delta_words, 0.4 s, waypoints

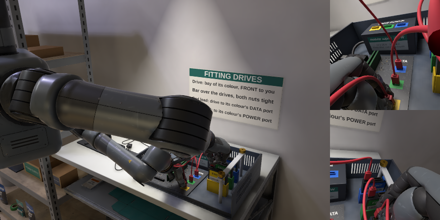R 157 499 846, -8 94 33, 95 -2 30, 0, tips 14 40 122, 24 55 126, 6 46 121, -13 42 57. L 49 600 859, 36 93 1, -1 1 -100, 0, tips 16 -40 122, 24 -56 126, 6 -42 120, -14 -42 56. Base. Camera 636, -1 34 94, 100 3 0

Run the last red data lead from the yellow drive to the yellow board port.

R left 3 down 3 away 2 tipaway 0 open 1t509539476i498470485m500488492r500500500 L down 1 away 1 tipaway 0t507461477i497531485m500512491r500501501 B500500500
